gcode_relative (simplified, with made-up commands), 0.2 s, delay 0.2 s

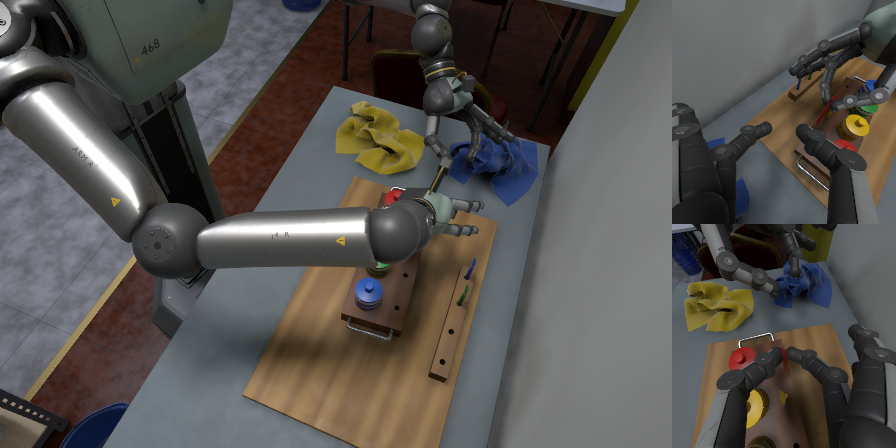R 591 136 973, -10 77 -63, 99 13 0, 0, tips 0 -8 145, 23 78 144, 0 9 146, -23 87 140. L 580 244 997, 65 -48 -59, -59 -81 0, 27, tips 0 23 145, 23 -100 132, 0 -22 147, -23 -102 129. Base. Camera 751 -401 1664, -33 46 -83, 81 59 1

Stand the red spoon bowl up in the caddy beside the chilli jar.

T1 G91 G1 X-5.2 Y5.9 Z-5.2 A-0.4 B0.1 C1.2 S0.0
T2 G91 G1 X0.0 Y0.0 Z0.0 A0.0 B0.0 C0.0 S26.8
